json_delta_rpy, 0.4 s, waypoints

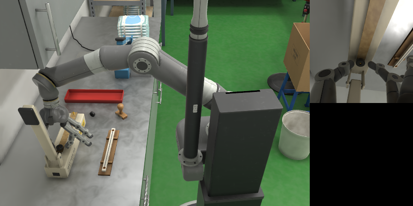R 103 662 1006, -26 -1 -97, 3 -100 0, 38, tips 0 -33 176, 30 122 159, 0 29 178, -30 120 161. Base. Camera -863 333 1980, 77 -5 -63, -8 -100 -2

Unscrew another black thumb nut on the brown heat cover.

{"arm": {"position": {"x": -0.8, "y": -9.2, "z": 2.5}, "rotation": {"roll": 0.5, "pitch": 0.0, "yaw": -9.8}, "grip": 0.26, "thumb": {"thumb_x": 0.0, "thumb_y": 0.1, "thumb_z": 0.5}, "index": {"index_x": 0.0, "index_y": 2.6, "index_z": -2.0}, "middle": {"middle_x": 0.0, "middle_y": 1.5, "middle_z": 0.3}, "ring": {"ring_x": 0.0, "ring_y": 4.3, "ring_z": -3.4}}}
